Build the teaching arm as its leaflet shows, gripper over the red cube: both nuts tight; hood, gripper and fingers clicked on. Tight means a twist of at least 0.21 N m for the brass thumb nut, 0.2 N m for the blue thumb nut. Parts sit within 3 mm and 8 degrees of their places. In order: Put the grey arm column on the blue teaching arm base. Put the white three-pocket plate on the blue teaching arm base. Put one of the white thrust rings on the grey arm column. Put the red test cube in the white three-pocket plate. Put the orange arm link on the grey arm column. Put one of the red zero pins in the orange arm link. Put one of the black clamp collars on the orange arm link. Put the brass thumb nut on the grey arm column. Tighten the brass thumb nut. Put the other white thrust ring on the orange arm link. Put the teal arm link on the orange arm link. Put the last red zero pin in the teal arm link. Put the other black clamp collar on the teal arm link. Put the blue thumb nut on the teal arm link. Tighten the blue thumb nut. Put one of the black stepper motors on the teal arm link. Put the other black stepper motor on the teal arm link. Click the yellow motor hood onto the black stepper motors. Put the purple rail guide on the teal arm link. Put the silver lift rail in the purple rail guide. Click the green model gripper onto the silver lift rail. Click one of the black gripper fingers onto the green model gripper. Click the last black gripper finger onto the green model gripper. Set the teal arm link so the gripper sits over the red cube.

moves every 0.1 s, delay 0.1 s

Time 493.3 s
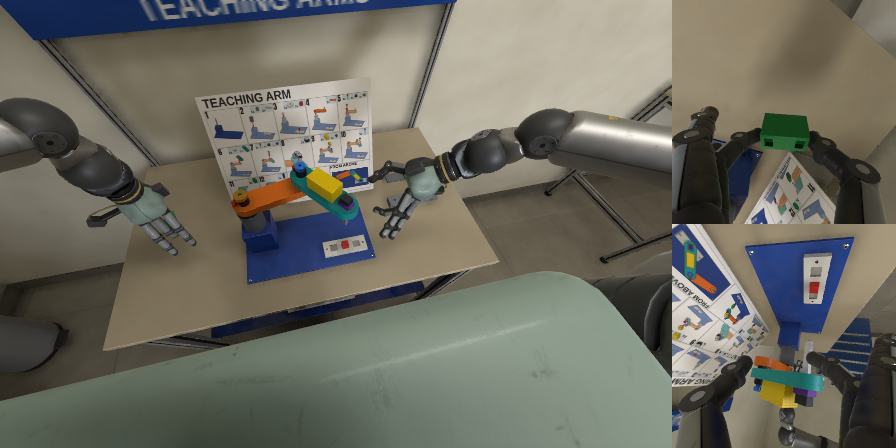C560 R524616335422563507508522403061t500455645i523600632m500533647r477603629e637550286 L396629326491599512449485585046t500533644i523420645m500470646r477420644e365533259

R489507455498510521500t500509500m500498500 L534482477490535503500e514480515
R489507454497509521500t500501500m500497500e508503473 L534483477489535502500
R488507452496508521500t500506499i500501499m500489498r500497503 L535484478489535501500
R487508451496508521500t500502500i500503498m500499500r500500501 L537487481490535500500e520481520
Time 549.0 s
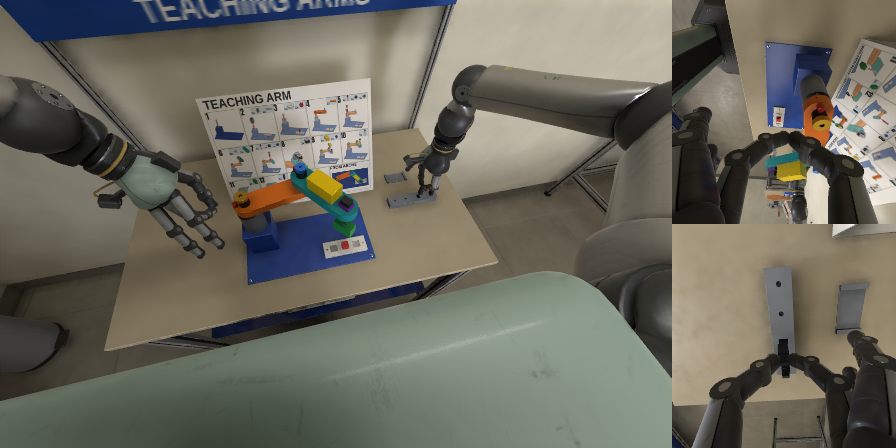C560 R569649374500600500477500597007t500487645i523578645m500511646r477577645e611551319 L440596313539592509477500597000t500512642i523414641m500500643r477414641e363523248

Lt500485492i500507504m500522484r500507504
Lt500491496i500507503m500514491r500507503
Lt500498499i500507503m500505497r500507503
Lt500504501i500507503m500496502r500507503
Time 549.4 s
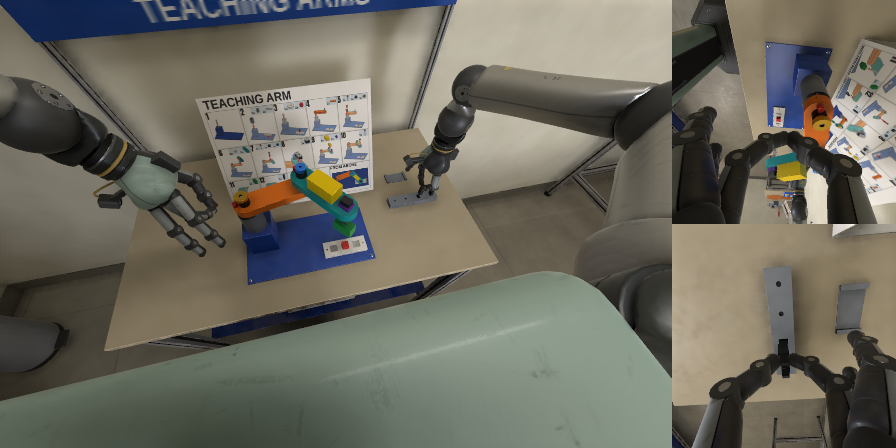C560 R569649374500600500477500597007t500487645i523578645m500511646r477577645e611551319 L440596313539592509477500597000t500511641i523420644m500500643r477420644e363523248

Lt500506502i500502501m500495503r500502501
Lt500505501i500494497r500494497
Lt500496498i500488494m500507496r500488494
Lt500482492i500489494m500525483
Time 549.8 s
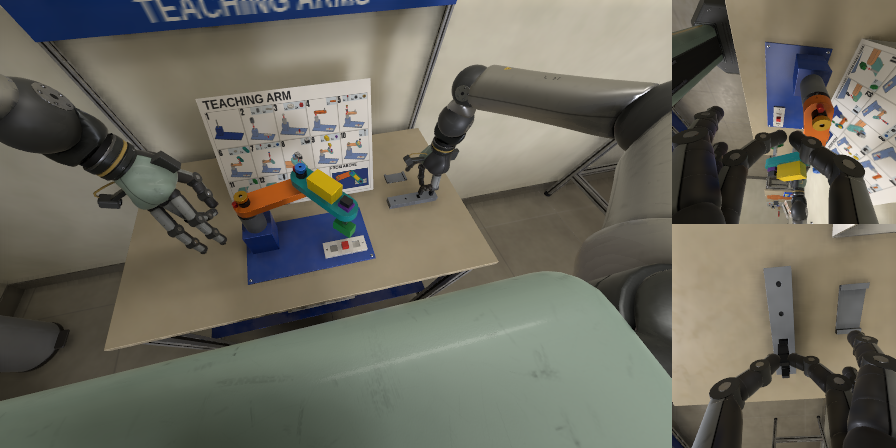C560 R569649374500600500477500597007t500487645i523578645m500511646r477577645e611551319 L440596313539592509477500597003t500516643i523424646m500495645r477424646e363523248

Lt500472484i500495498m500537469r500495498
Lt500477488i500506503m500529477r500506503
Lt500485492m500522485
Lt500492496m500514492r500507504
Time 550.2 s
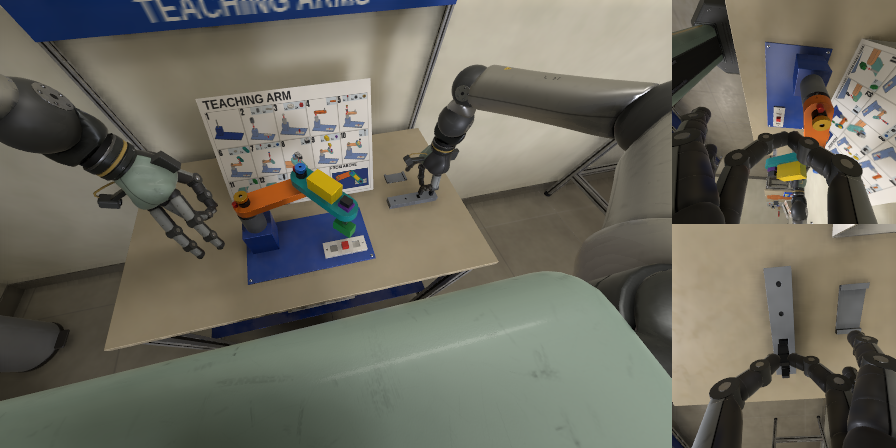C560 R569649374500600500477500597007t500487645i523578645m500511646r477577645e611551319 L440596313539592509477500597000t500511641i523415642m500500642r477415642e363523248

Lt500498499i500507503m500505498r500507503
Lt500505501i500507503m500496502r500507503
Lt500505502i500502501m500494503r500502500
Li500494497r500493497
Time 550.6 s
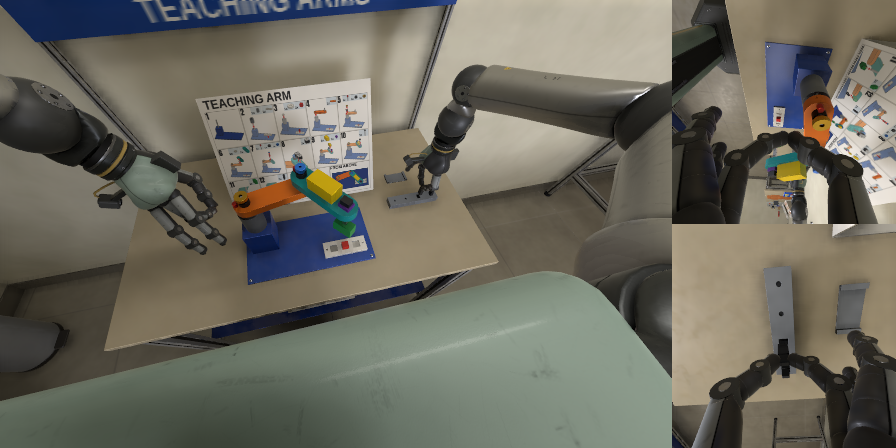C560 R569649374500600500477500597007t500487645i523578645m500511646r477577645e611551319 L440596313539592509477500597000t500513641i523425646m500499643r477425646e363523248

Lt500496499i500488494m500507497r500487494
Lt500482492i500488494m500525484
Lt500472484i500495498m500538469r500496498
Lt500477487i500506503m500529476r500505502
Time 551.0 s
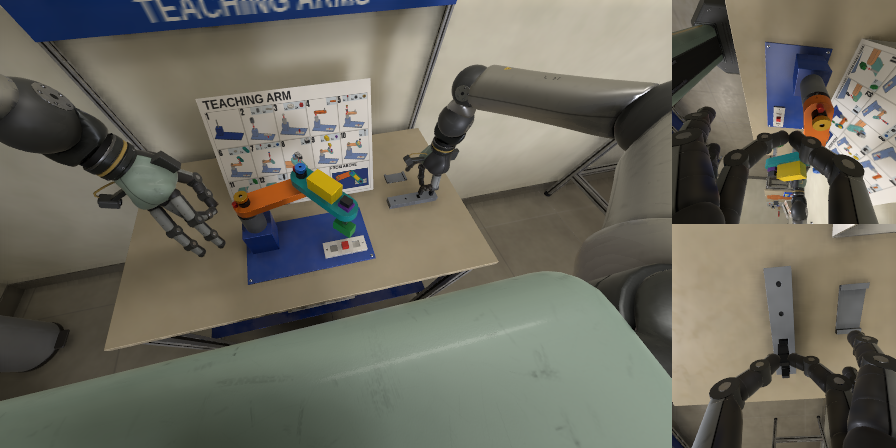C560 R569649374500600500477500597007t500487645i523578645m500511646r477577645e611551319 L440596313539592509477500597000t500513642i523416642m500500643r477416642e363523248

Lt500485492i500507504m500522485r500507504
Lt500491496i500507504m500514492r500507503
Lt500498499i500507503m500505498r500507503
Lt500505501i500507503m500496502r500507503
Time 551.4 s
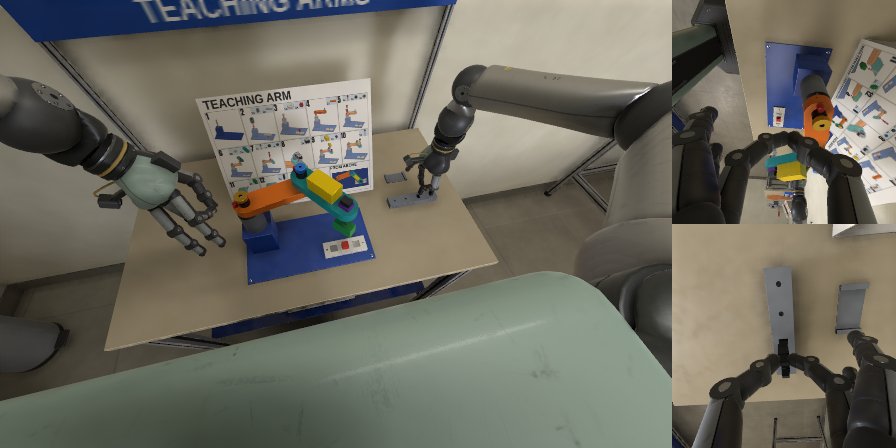C560 R569649374500600500477500597007t500487645i523578645m500511646r477577645e611551319 L440596313539592509477500597000t500511641i523420645m500500643r477420645e363523248

Lt500506501i500501500m500494502r500502501
Li500493497m500495502r500494497
Lt500497499i500488494m500505498r500488494
Lt500483493i500489494m500524485r500488494
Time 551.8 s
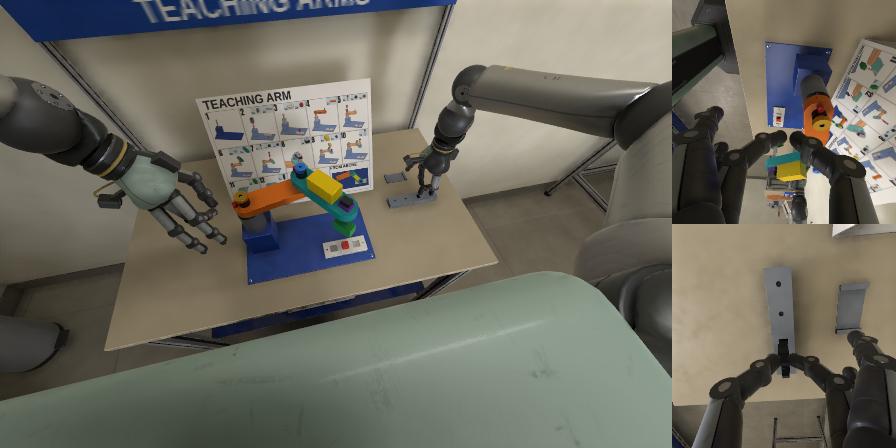C560 R569649374500600500477500597007t500487645i523578645m500511646r477577645e611551319 L440596313539592509477500597003t500516642i523424646m500495645r477425646e363523248

Lt500472485i500495497m500537471r500494497
Lt500476486i500504502m500531474r500503502
Lt500483491i500507504m500524483r500507504
Lt500490495i500507504m500516490r500507504
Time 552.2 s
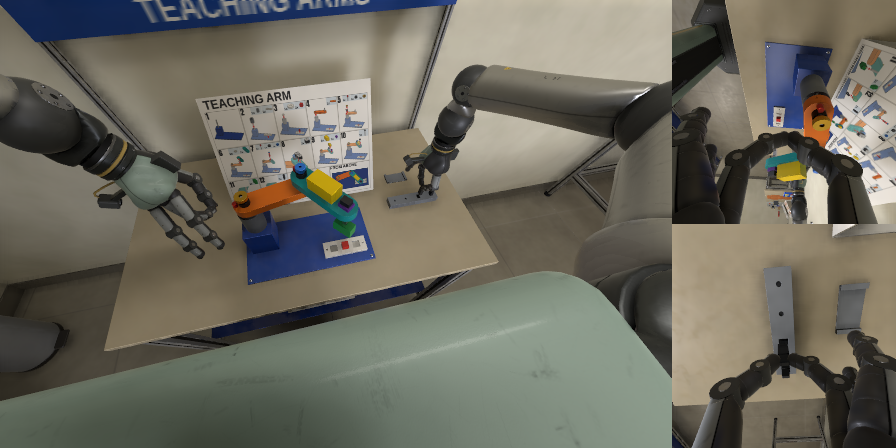C560 R569649374500600500477500597007t500487645i523578645m500511646r477577645e611551319 L440596313539592509477500597000t500511641i523415641m500500642r477415642e363523248

Lt500496498i500507503m500507496r500507503
Lt500503501i500507503m500498501r500507503
Lt500506502i500504502m500494503r500503501
Li500496498r500496498
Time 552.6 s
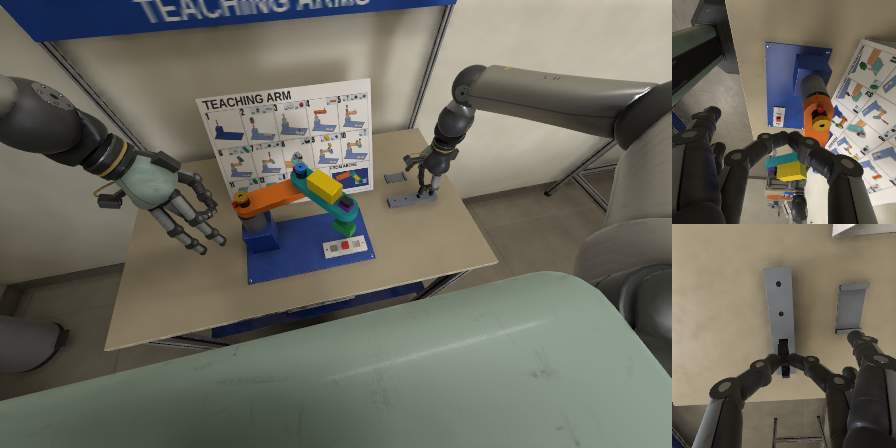C560 R569649374500600500477500597007t500487645i523578645m500511646r477577645e611551319 L440596313539592509477500597000t500513641i523424646m500499643r477424646e363523248

Lt500496499i500489495m500506497r500490495
Lt500483492i500489494m500525484r500489494
Lt500472485i500495497m500537470r500495497
Lt500478487i500504502m500529477r500505502
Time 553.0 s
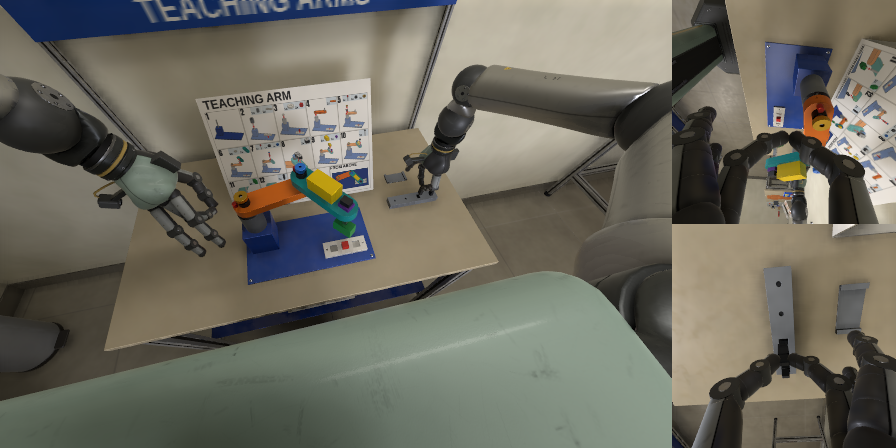C560 R569649374500600500477500597007t500487645i523578645m500511646r477577645e611551319 L440596313539592509477500597000t500513642i523417643m500500642r477417643e363523248

Lt500485492i500507503m500521485
Lt500491496i500507503m500513492r500507503
Lt500498499i500507503m500505498r500507503
Lt500505502i500507503m500495503r500507503
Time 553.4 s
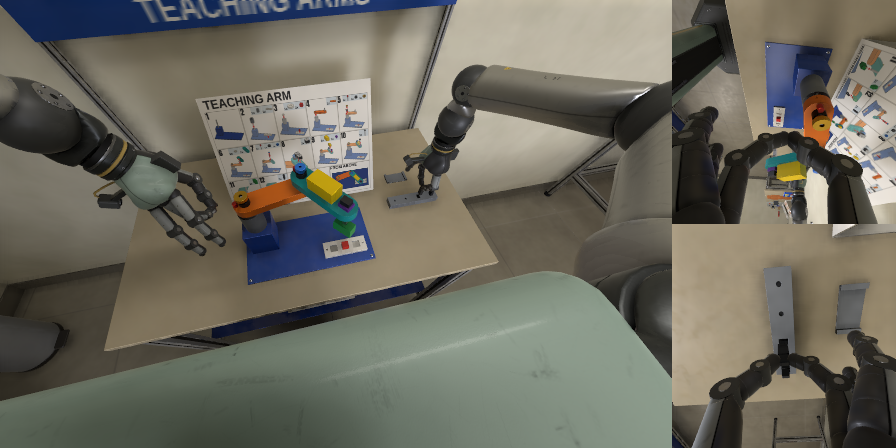C560 R569649374500600500477500597007t500487645i523578645m500511646r477577645e611551319 L440596313539592509477500597000t500511641i523421644m500500642r477421644e363523248

Lt500506501i500501501m500494503r500501501
Li500493497r500493497
Lt500492497i500488494m500512493r500487494
Lt500479490i500490495m500529479
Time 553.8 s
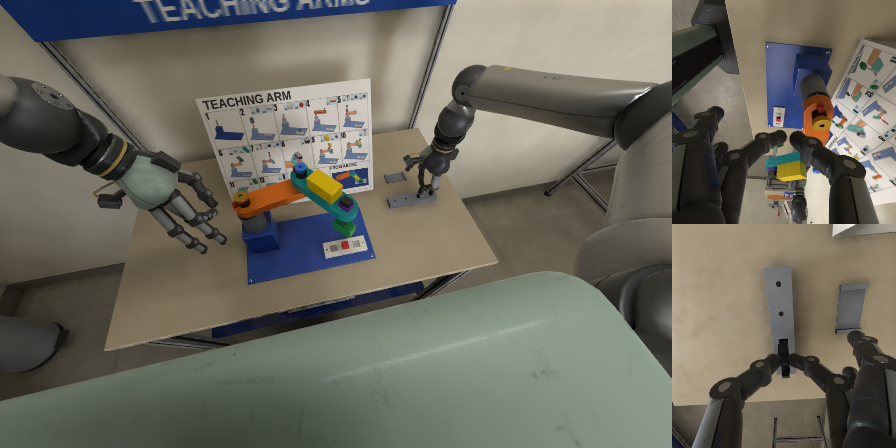C560 R569649374500600500477500597007t500487645i523578645m500511646r477577645e611551319 L440596313539592509477500597004t500516642i523424646m500495645r477424646e363523248

Lt500472485i500497498m500537470r500497498
Lt500478488i500505503m500529477r500506503
Lt500484492i500507503m500522485
Lt500491496i500507503m500514492r500507503
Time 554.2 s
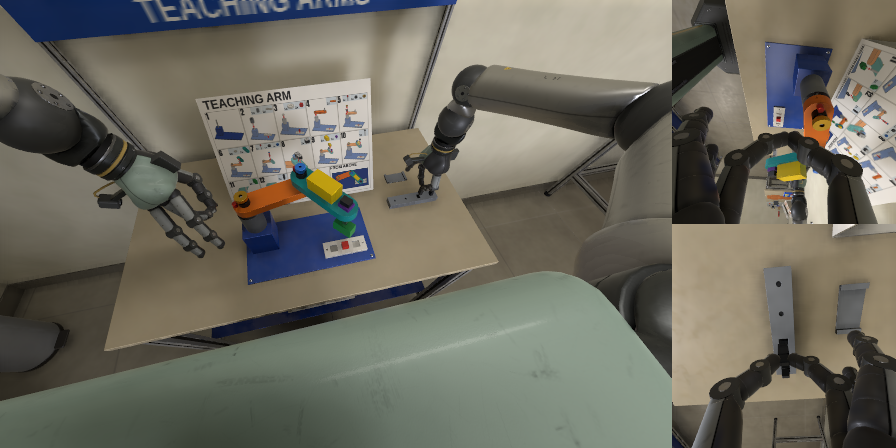C560 R569649374500600500477500597007t500487645i523578645m500511646r477577645e611551319 L440596313539592509477500597000t500511641i523417642m500500642r477417642e363523248

Lt500498499i500507503m500505498r500507503
Lt500504501i500507503m500496502r500507503
Lt500506501i500502501m500494503r500502501
Lt500505501i500493497r500493497
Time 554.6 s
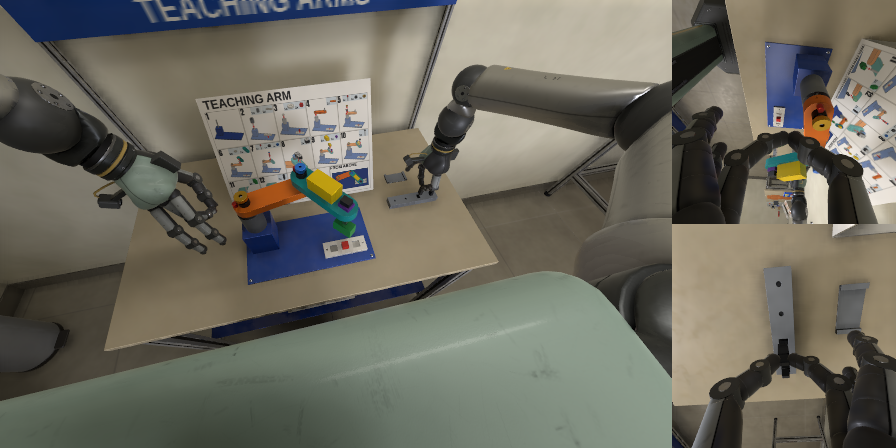C560 R569649374500600500477500597007t500487645i523578645m500511646r477577645e611551319 L440596313539592509477500597000t500513642i523425646m500499643r477425646e363523248

Lt500497499i500487494m500505498r500487494
Lt500483493i500488494m500524485r500488494
Lt500472486i500495497m500537471r500495497
Lt500477487i500505502m500530476r500505502
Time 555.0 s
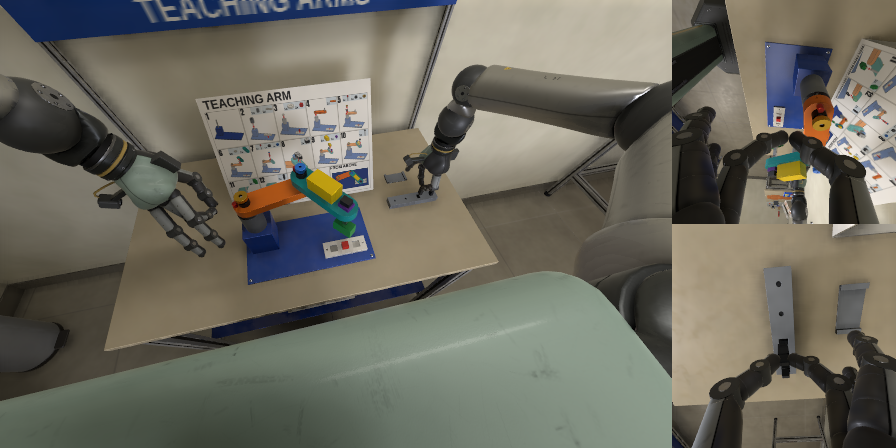C560 R569649374500600500477500597007t500487645i523578645m500511646r477577645e611551319 L440596313539592509477500597000t500513641i523416642m500500642r477416642e363523248

Lt500484492m500522484r500507504
Lt500491495i500507503m500514491r500507503
Lt500498499i500507503m500506497r500507503
Lt500504501i500507503m500497502r500507503
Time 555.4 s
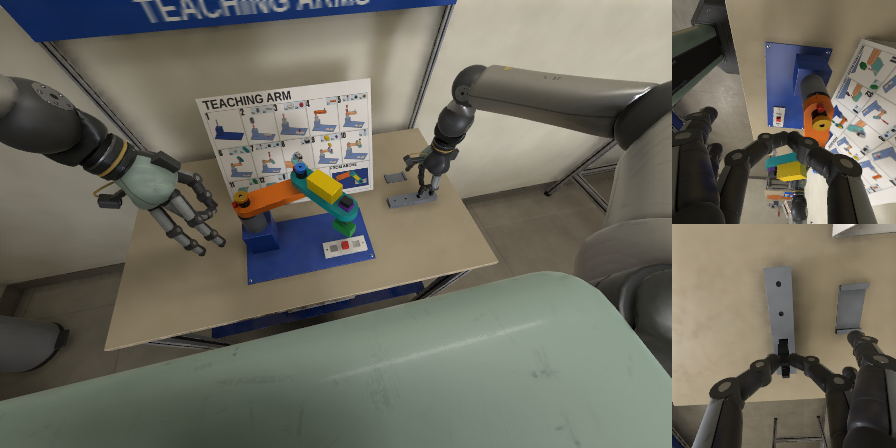C560 R569649374500600500477500597007t500487645i523578645m500511646r477577645e611551319 L440596313539592509477500597000t500511641i523421644m500500642r477421644e363523248

Lt500506502i500503502m500494503r500502501
Li500494498r500494498
Lt500497499i500488495m500505498r500488495
Lt500483493i500488494m500524485r500488494
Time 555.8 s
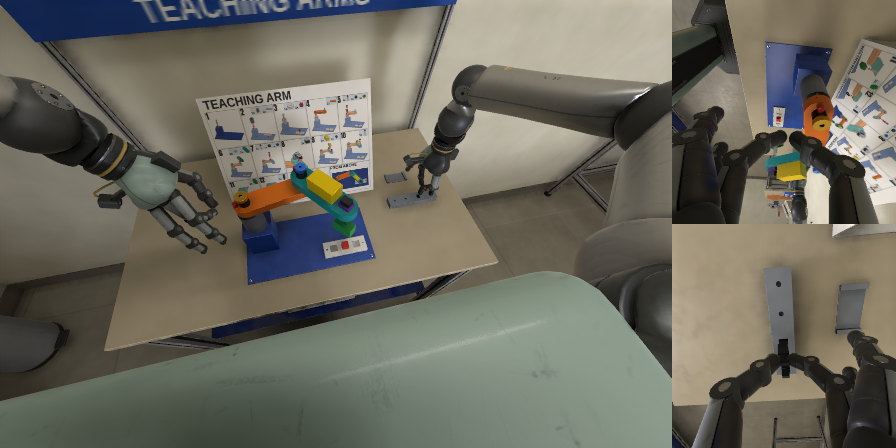C560 R569649374500600500477500597007t500487645i523578645m500511646r477577645e611551319 L440596313539592509477500597003t500516642i523424646m500495645r477424646e363523248

Lt500473485i500495497m500537470r500495497
Li500503501m500532473r500502501
Lt500483491i500507504m500524482r500507504
Lt500489494i500507503m500517489r500507504
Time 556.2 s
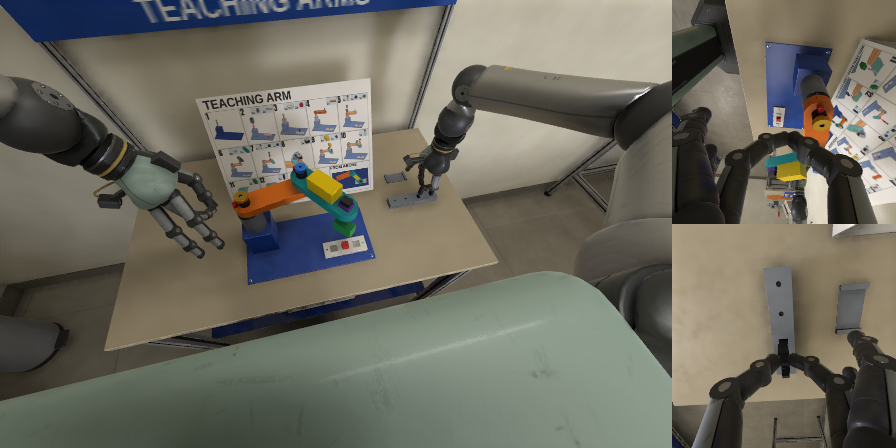C560 R569649374500600500477500597007t500487645i523578645m500511646r477577645e611551319 L440596313539592509477500597000t500511641i523416642m500500642r477415641e363523248

Lt500496498i500507503m500508496r500507503
Lt500502501i500507503m500499501r500507503
Lt500506502i500506502m500494503r500504502
Li500496499m500494503r500497498
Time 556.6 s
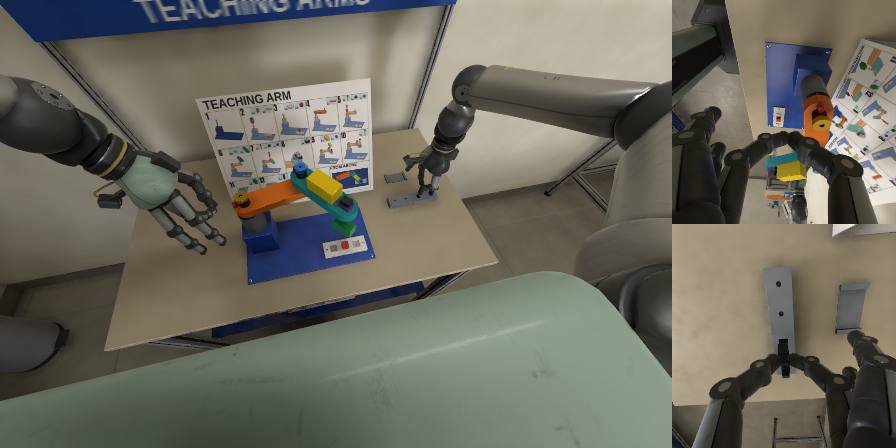C560 R569649374500600500477500597007t500487645i523578645m500511646r477577645e611551319 L440596313539592509477500597000t500513641i523424645m500499643r477424646e363523248

Li500490496r500491495
Lt500489495i500486494m500516490r500488494
Lt500476488i500492496m500533476r500492496
Lt500472484i500500499m500536469r500499500
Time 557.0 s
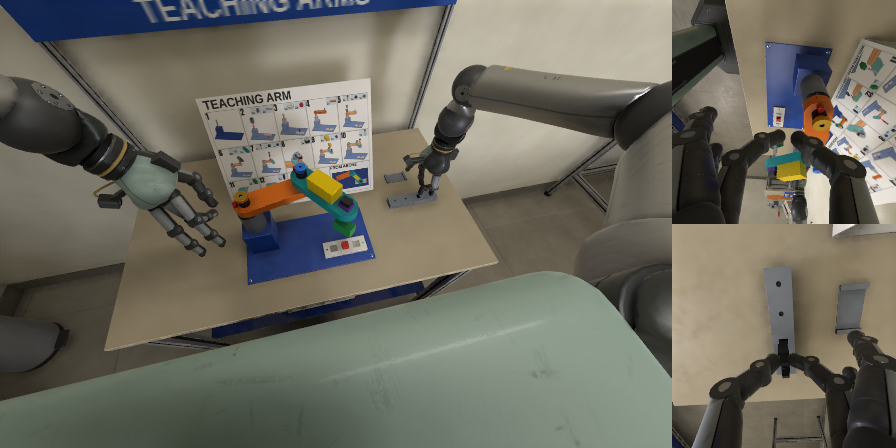C560 R569649374500600500477500597007t500487645i523578645m500511646r477577645e611551319 L440596313539592509477500597001t500516642i523417643m500497644r477418643e363523248

Lt500478488i500504502m500528478r500507504
Lt500484491i500507504m500522484
R498496498500497500500 L502498499500500499500t500490494i500501501m500516489r500501501
R495493497500495500500e497493503 L505496499500500497500t500503500i500490494m500496500r500489493
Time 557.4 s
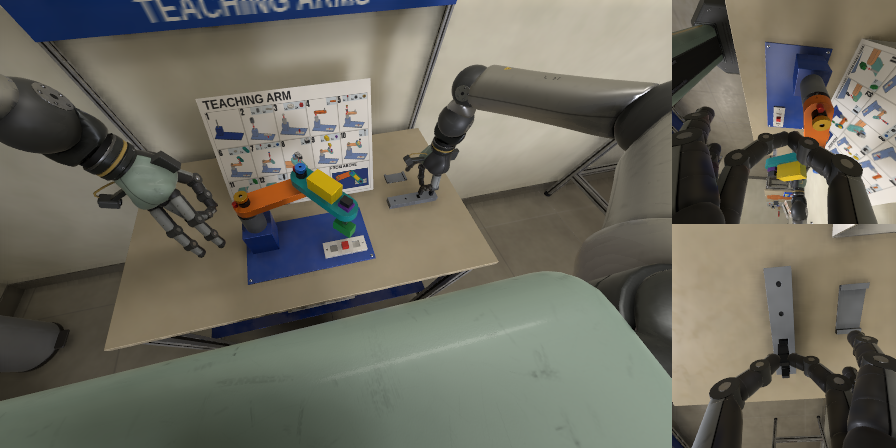C560 R569649374500600500477500597007t500487645i523578645m500511646r477577645e611551319 L440596313539592509477500597000t500511641i523418643m500500642r477419644e363523248

R492488495499491501500e496487503 L508494500500499494500t500516503i500483489m500476505r500483489
R489483493499486501500e497487502 L511492501500498492500t500519503m500471506
R486478491499481502500e497484501 L515490502500497489500t500515503i500488491m500477505r500487491
R483474490499476502500e495479502 L519489502500497485500t500508501i500492493m500490501r500491493
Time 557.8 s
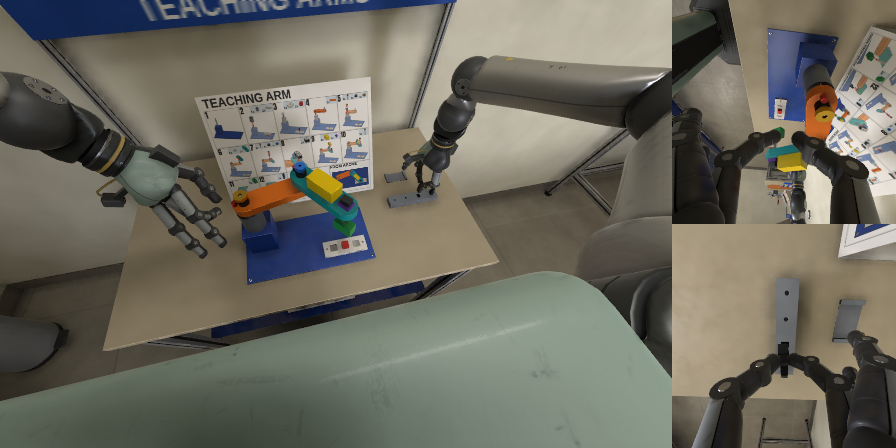C560 R566643372499600499464501593007t500487645i523578645m500511646r477577645e611545319 L443593314546588510476502597020t500521643i523405636m500483646r477406636e363524247

R481471489499470503500e494480502 L520488502499496482500t500502501m500498500
R479469487498466504500e494477501 L520487502499496479500t500499501m500501500
R480468487498464504500e492475501 L520487502499496479500t500498501m500502500
R481468488499463504500e492478501 L520488502498497480500
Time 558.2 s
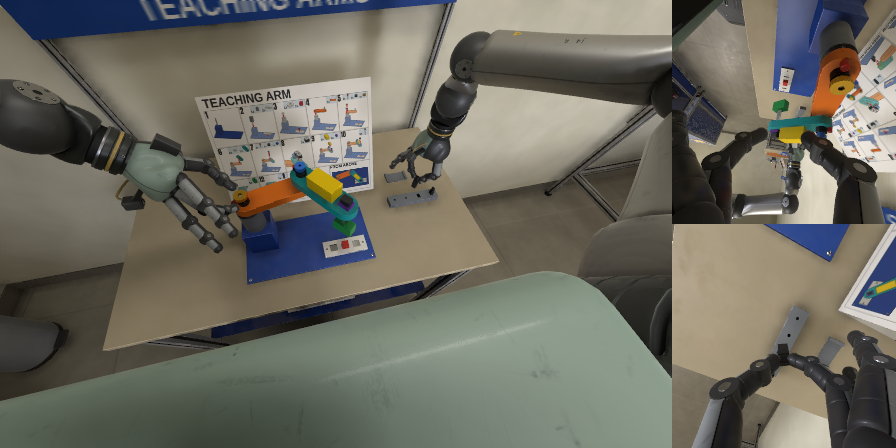C560 R558631367495600496427499569007t500487645i523578645m500511646r477577645e610536319 L453587315567574512472510595037t500528644i523398629m500474647r477397629e360531243

R482471488499463505500e494483500 L519489502498498482500t500498500
R482472489500462506500e494485500 L517490503499498484500t500498500m500502499
R482473490500462506500e492481500 L516491502499498487500
R483473489500463506500e490477499 L514492500499499490500
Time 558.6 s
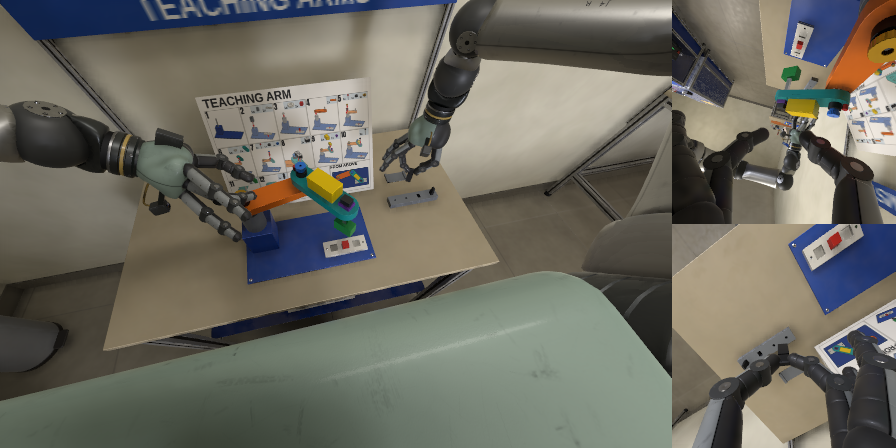C560 R550618362492599492402493518007t500487645i523578645m500511646r477577645e608528318 L461582317583554513472520594034t500526645i523397629m500475647r477397629e358537241

R483473489501463507500e491479498 L511494500499499493500t500499500
R484474490502463508500e492483498 L508495500499499495500t500499500m500501500
R484474490502463508500
R484475490502463508500 L502499499
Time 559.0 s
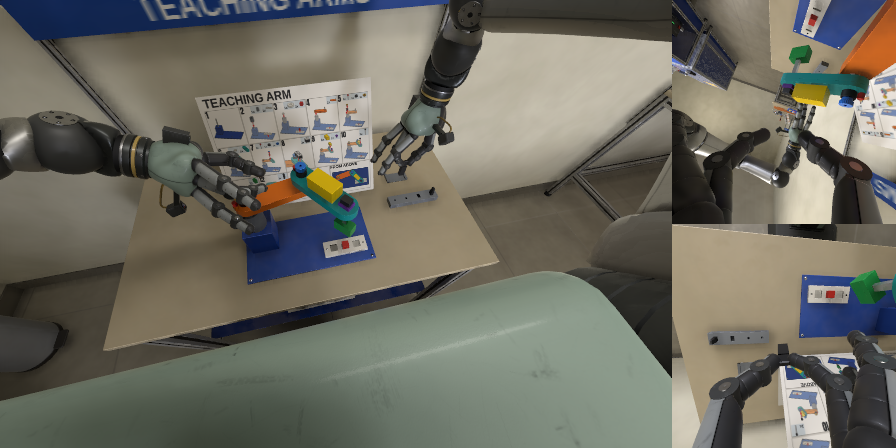C560 R542607358487598487409483462007t500487645i523578645m500511646r477577645e605519317 L466580318589544514473525593031t500525645i523397629m500477646r477397629e358540242

R483475490503463508500
R483475490503463509500
R483476488503463509500e491485497
R482478488504464510500e491485497
